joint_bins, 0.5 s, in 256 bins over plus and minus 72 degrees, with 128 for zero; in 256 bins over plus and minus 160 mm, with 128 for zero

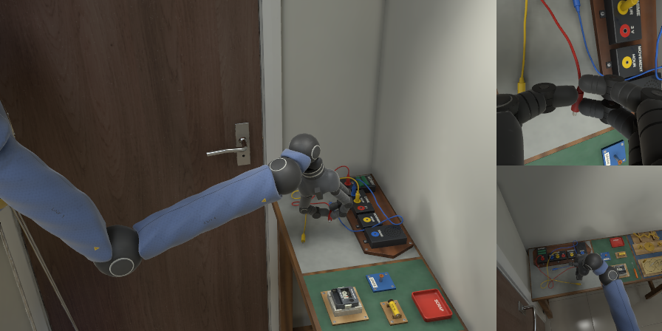R joints 26 -5 3 85 -31 -89 53, 931 -134 85, 36 10 -93, 87 -41 29, 0, tips 0 -13 159, 15 9 161, -15 10 161. Torso joints 926. Base. Camera 309 -1303 1092, 27 80 -54, 94 -34 -4

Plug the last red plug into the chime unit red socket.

114 134 119 139 152 179 142 0 128 128 128 128 128 128 128 127 128 128 128 128 128
